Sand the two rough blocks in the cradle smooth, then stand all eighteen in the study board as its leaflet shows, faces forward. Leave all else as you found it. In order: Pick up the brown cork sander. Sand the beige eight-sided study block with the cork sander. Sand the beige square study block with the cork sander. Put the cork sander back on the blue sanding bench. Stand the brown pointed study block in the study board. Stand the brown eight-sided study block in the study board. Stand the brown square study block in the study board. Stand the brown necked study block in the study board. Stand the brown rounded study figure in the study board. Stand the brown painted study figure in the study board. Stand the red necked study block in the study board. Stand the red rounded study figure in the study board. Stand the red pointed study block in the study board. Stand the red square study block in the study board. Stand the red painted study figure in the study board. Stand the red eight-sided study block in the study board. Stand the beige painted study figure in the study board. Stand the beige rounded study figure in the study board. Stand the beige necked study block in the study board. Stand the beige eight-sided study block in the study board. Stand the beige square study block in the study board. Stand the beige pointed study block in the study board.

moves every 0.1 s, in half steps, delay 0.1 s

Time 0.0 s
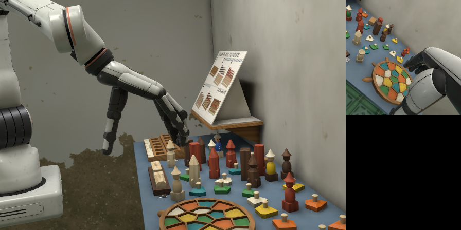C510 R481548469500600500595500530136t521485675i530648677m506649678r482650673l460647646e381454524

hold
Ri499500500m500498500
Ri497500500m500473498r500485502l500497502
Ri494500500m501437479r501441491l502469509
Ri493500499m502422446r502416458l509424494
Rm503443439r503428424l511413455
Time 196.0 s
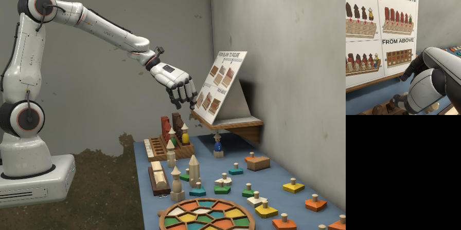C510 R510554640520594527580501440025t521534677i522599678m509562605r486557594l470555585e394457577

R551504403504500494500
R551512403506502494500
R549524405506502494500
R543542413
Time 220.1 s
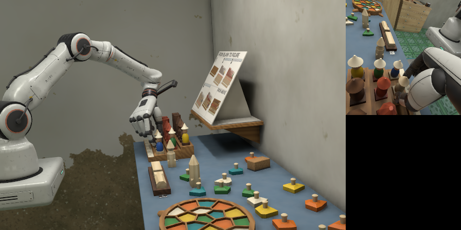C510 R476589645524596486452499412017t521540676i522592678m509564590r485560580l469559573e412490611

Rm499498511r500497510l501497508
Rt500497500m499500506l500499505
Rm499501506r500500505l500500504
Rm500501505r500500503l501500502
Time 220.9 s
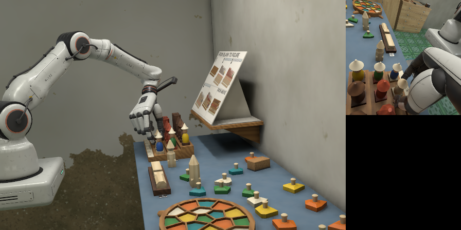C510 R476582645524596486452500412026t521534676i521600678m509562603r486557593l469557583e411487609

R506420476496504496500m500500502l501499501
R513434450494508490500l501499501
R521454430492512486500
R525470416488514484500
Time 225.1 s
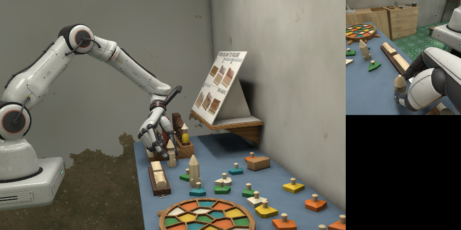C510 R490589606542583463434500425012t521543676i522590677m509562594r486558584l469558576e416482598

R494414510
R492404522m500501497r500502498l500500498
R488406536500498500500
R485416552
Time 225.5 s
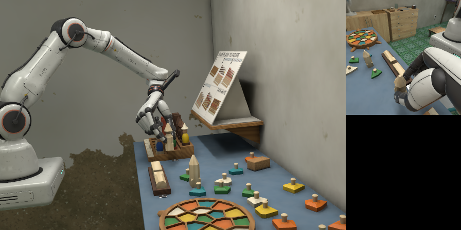C510 R488568611542584465435501424012t522543676i522590677m509563589r486560580l469559572e410476596

R481432564498498498500m500501500r499502499
R477448578498498498500
R473464588498498500500
R473480592500496500500
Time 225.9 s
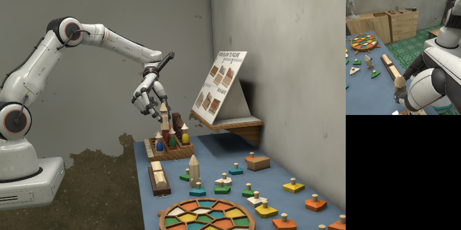C510 R483556628542584465436500423012t522543676i522590677m509564589r486561579l469559572e408479602

R473494594500496498500
R471508592500496498500
R473528588500496498500
R477550578500496498500
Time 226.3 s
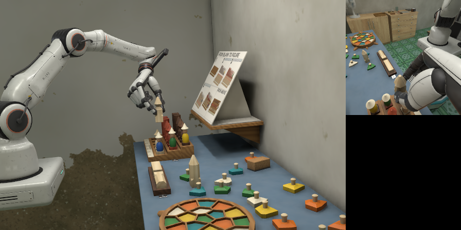C510 R477558649544583466438501422013t522543676i522590677m509564589r486561579l469559572e408491614

R483574560
R488584538502496500500
R492584520
R496570508
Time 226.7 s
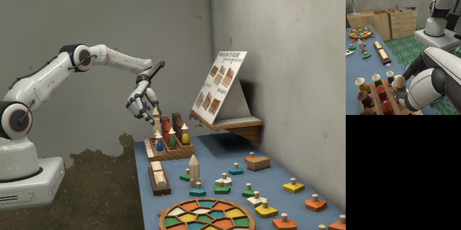C510 R475573658544583466439500421013t522543676i522590677m509564589r486561579l469559572e409502622

R498550504
R498526500
hold
R498500498
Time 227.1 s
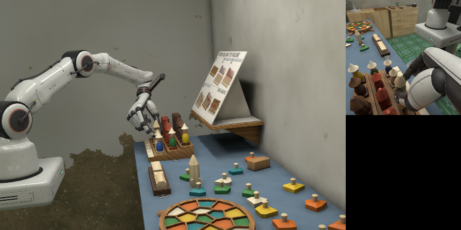C510 R474583658545583467439500420013t522543676i522590677m509564589r486561579l469559572e410505623

R500498500502500500500
hold
hold
R498504496502500498500
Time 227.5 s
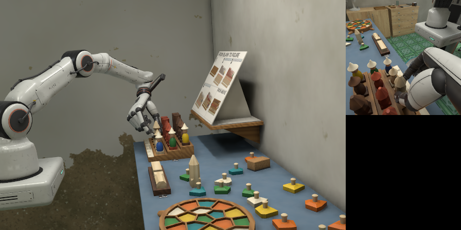C510 R474583659545583467439501420013t522543676i522590677m509564589r486561579l469559572e410505623

R496510498504500498500
R496510498
R498508498
R498508498
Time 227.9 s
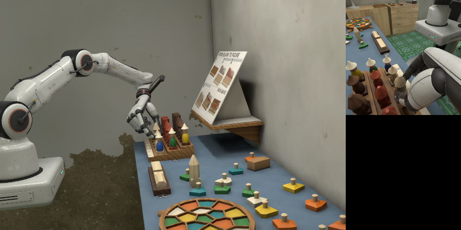C510 R474585659545583468439503420013t522543676i522590677m509564589r486561579l469559572e410504623

R498510498
R498512498
R498510498
R498508498500500498500
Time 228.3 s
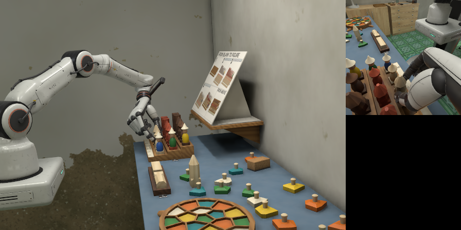C510 R474588659545583468439503421013t522543676i522590677m509564589r486561579l469559572e410506624

R498504498
R498502498
hold
hold
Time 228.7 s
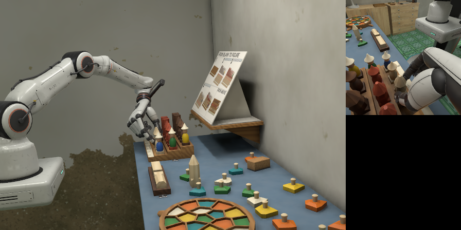C510 R474589659546583468439503421013t522543676i522590677m509564589r486561579l469559572e410506624

Rt502514496i501487496
Rt501505499i501496499
Rt500499500i500501500
hold
Rt500498500i500501500
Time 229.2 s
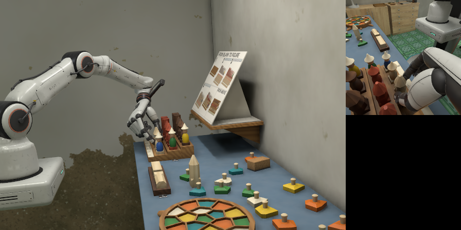C510 R474589659546583468439503421015t522541676i522592678m509564589r486561579l469559572e410506624

Rt500498500i500502500
Rt500494500i500506500m500499502r500499502l500499502
Rt500492500i500508500m500499508r500500505
Rt500494500i499506500r500497508l501497507
Rm499500509r500499504l501499505
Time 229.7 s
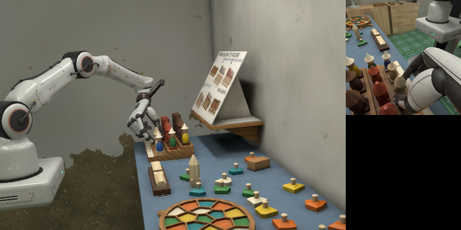C510 R474589659546583468439503421026t521534676i522599678m510563595r486560584l468557575e410506624

R500494498m499500508r500496506l502497505
R500472498m500500503r500498506l501499506
R498446496m500500503r500499507
R498424488502502502500m500500503r500500503
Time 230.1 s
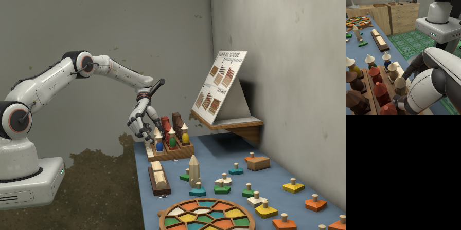C510 R475585659546583468439503420027t521533676i521600678m509563601r486557591l470555582e409503623

R502418476504506506500m500500503r500500502
R505432448510512514500m500500503l501500501
R509458422516516522500
R511476410518518524500
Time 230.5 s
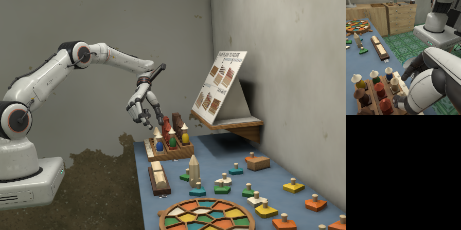C510 R475571652538588472435504424027t521533676i521600678m509562605r486557594l470555584e411491613

R509486406520518524500
R509494404522518524500
R509496404524520524500
R509496406524520524500
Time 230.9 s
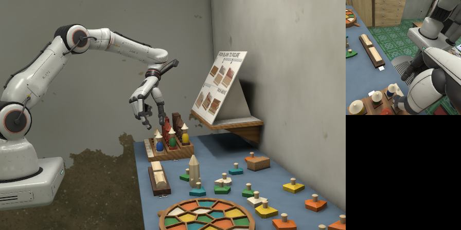C510 R477569630516598486424503435027t521533676i521600678m509562605r486557594l470555585e414480597

R509496406524518522500
R509498406524518522500
R507498406524518520500
R507498406526518518500
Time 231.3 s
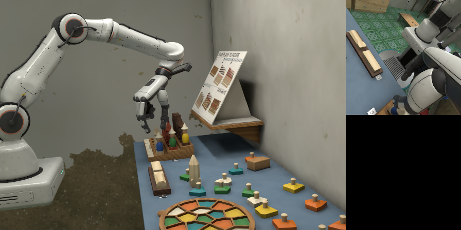C510 R478569613501600502416502445027t521533676i521600678m509562605r486557594l470555585e416474582

R507498406526518518500
R509500408526516516500
R507502406526516516500
R505500406528518514500
